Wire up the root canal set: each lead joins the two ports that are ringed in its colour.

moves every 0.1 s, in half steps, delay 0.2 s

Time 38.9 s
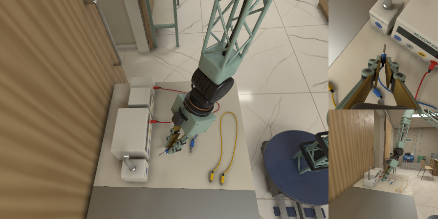C558 R486691322459590484465501594013e549501337

R483510497501540502500
R486510498501536502500
R490508500503530500500
R493504500503522500500
hold
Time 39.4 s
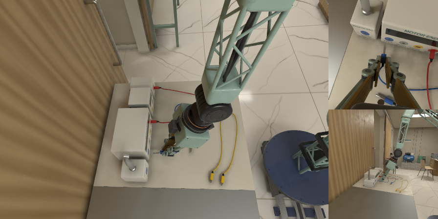C558 R481694321456590498498501600013e548504326

hold
hold
R491502501498502501500
R484502501497504500500
R480502502
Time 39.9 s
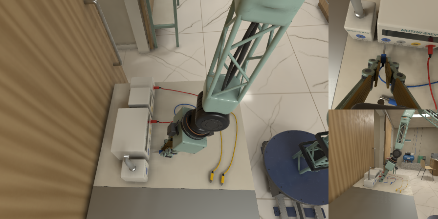C558 R481694321455589502505500600013e548504324

R481498501
R481498501501500502500
R481500501
R478500500
R478500500
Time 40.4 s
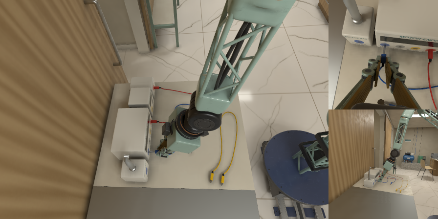C558 R476694322456590503507501600013e547506325

R477500502
R474498501
R472498502
R470500502
R470500502
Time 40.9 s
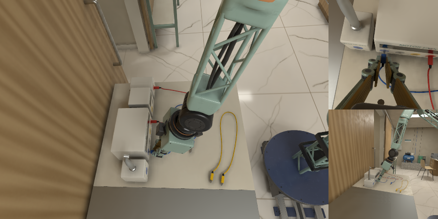C558 R471694322457590503507500600013e547507326

R470502502
R470500502
R472500502
R480500502
R488500501
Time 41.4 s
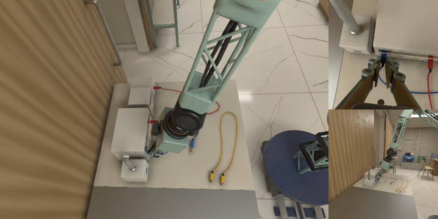C558 R469694322458591502507501600013e546507326

R494500502
R498500501
hold
hold
R500500500500500500500
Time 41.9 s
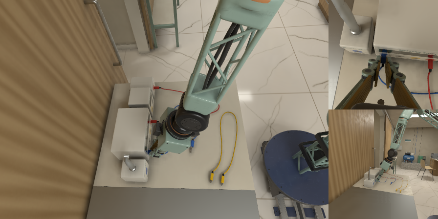C558 R469694322456590502507501600013e546507326

hold
hold
hold
R500500500500500500519
hold
hold
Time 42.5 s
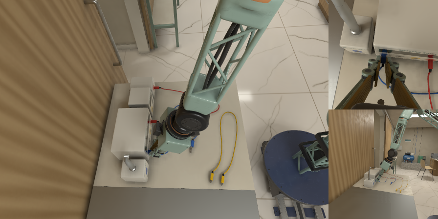C558 R469694322456590502506501600013e546507326

hold
hold
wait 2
R503494500
R506488501
R511480502501492502500
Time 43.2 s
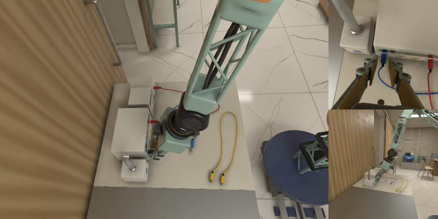C558 R470694322456590502506501600032e547507326

R517476503500482500500
R521474505500474500500
R525476507500472500500
R529480509499470498500
R531480510499468498500
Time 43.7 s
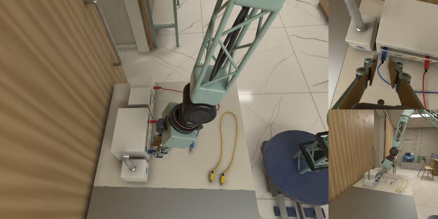C558 R473688323455589497493500600033e550501331

R535484512500468497500
R538488512499466498500
R542490515499464498500
R543492516499464498500
R545496515499462498500
